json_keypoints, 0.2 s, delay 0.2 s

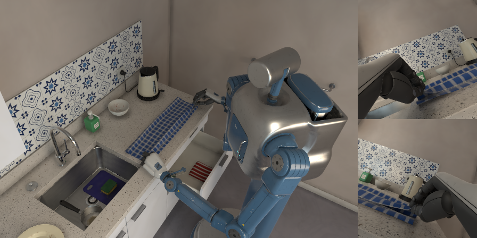R 112 -780 974, 79 -25 -56, 44 -42 79, 0, tips 22 60 176, 34 70 177, 8 68 177, -15 61 80, -31 59 72. L 553 -334 972, 29 -78 -55, -42 42 -81, 0, tips 20 -59 176, 34 -68 177, 9 -69 178, -14 -61 79, -31 -59 72. Camera 726 867 2432, -21 -70 -68, -97 25 5
{"right": {"points": [17.4, -750.6, 1041.6, 107.5, -776.2, 965.9, 116.2, -784.7, 981.8], "thumb": [21.9, 60.0, 175.8], "index": [34.3, 70.1, 177.3], "middle": [8.1, 68.5, 177.1], "ring": [-14.7, 60.9, 79.6], "little": [-31.3, 59.5, 72.2]}, "left": {"points": [518.0, -240.5, 1038.5, 548.4, -330.0, 963.9, 556.7, -338.4, 980.0], "thumb": [20.5, -58.8, 176.1], "index": [33.6, -67.6, 177.3], "middle": [9.0, -69.3, 177.8], "ring": [-14.2, -61.2, 79.4], "little": [-31.3, -59.4, 72.3]}}

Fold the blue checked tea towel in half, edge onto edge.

{"right": {"points": [10.7, -743.0, 1048.5, 101.1, -769.1, 973.4, 109.7, -777.5, 989.3], "thumb": [29.1, 110.8, 146.8], "index": [26.2, 46.8, 165.3], "middle": [5.2, 43.6, 161.2], "ring": [-15.0, 61.3, 79.2], "little": [-30.6, 59.4, 72.3]}, "left": {"points": [510.1, -233.1, 1046.2, 540.6, -322.6, 971.6, 548.9, -331.0, 987.8], "thumb": [28.7, -109.9, 147.6], "index": [25.2, -43.3, 165.5], "middle": [5.4, -44.2, 161.5], "ring": [-14.4, -61.6, 79.0], "little": [-30.4, -59.0, 72.1]}}
